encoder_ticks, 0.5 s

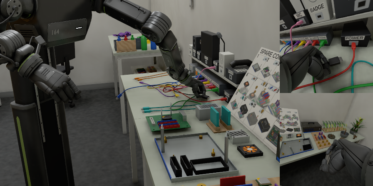R joints -15 50 20 127 66 -67 34, 423 -301 262, 4 50 -87, 100 -9 0, 8, tips 15 25 91, 15 55 92, 5 36 62, -8 34 56, -18 33 50. L joints 70 2 137 85 0 -36 -70, 420 527 9, 39 -6 -92, -15 -99 0, 0, tips 14 -33 89, 16 -45 91, 6 -37 59, -8 -33 53, -18 -33 48. Torso joints 821. Base. Camera 1022 -859 519, -54 78 -30, 83 55 -6
1873,2622,2279,3496,2804,1290,2431,8,15,25,91,15,55,92,5,36,62,-8,34,56,-18,33,50,2849,2076,3602,3016,2043,1643,1256,0,14,-33,89,16,-45,91,6,-37,59,-8,-33,53,-18,-33,48,821,0,0,2048

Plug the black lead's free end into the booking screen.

1872,2621,2278,3495,2803,1291,2430,8,15,25,91,15,54,92,5,36,62,-8,34,56,-18,32,50,2911,2076,3610,3102,2038,1589,1260,0,16,-44,84,18,-34,85,6,-37,55,-8,-33,49,-17,-34,45,822,0,0,2048
